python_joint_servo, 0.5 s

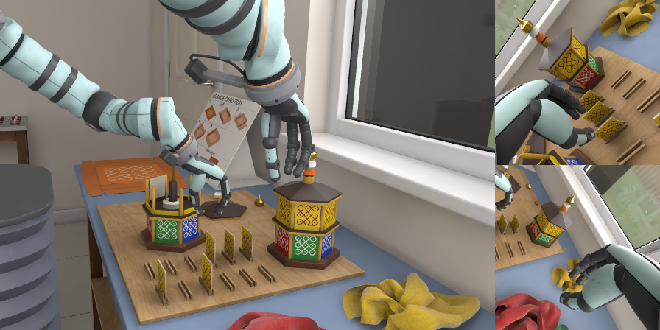R joints 67 95 -67 124 89 -49 42, 452 -291 270, 0 0 -100, 90 43 0, 23, tips 13 21 105, 18 57 105, 3 57 105. L joints 55 20 -65 102 54 -112 116, 450 -19 120, -1 0 -100, -100 1 1, 23, tips 12 -21 104, 18 -57 106, 4 -57 105. Torso joints 274. Base. Camera 172 -770 415, 41 88 -25, 91 -42 3
right.servo_j([1.162, 1.652, -1.177, 2.161, 1.558, -0.862, 0.736])
right.gripper.move(0.023)
right.move_thumb(0.013, 0.021, 0.105)
right.move_index(0.018, 0.057, 0.105)
right.move_middle(0.003, 0.057, 0.105)
left.servo_j([0.963, 0.355, -1.133, 1.779, 0.941, -1.957, 2.022])
left.gripper.move(0.023)
left.move_thumb(0.012, -0.021, 0.104)
left.move_index(0.018, -0.057, 0.106)
left.move_middle(0.004, -0.057, 0.105)
torso.move(0.274)
base.move(0.000, 0.000, 0.000)

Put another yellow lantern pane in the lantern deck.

right.servo_j([1.161, 1.651, -1.178, 2.159, 1.558, -0.859, 0.734])
right.move_thumb(0.013, 0.021, 0.104)
right.move_index(0.018, 0.058, 0.105)
right.move_middle(0.003, 0.058, 0.105)
left.servo_j([0.939, 0.338, -1.202, 1.678, 0.823, -1.805, 1.995])
left.move_middle(0.004, -0.058, 0.105)
